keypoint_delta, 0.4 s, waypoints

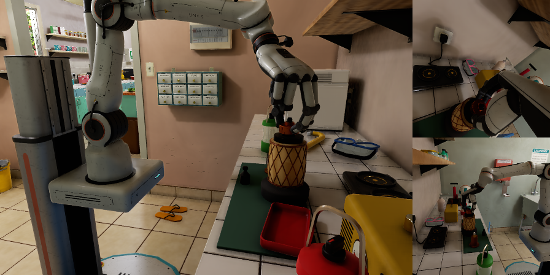R 207 139 630, 0 100 0, 46 0 -89, 39, tips 21 35 176, 34 94 178, 9 96 178, -14 60 80, -31 60 72. Base. Camera 342, 0 27 96, 100 1 0

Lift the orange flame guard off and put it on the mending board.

R498500500493500471514499529t502518496i498490497m500490497r500500500l500500500 B500500500
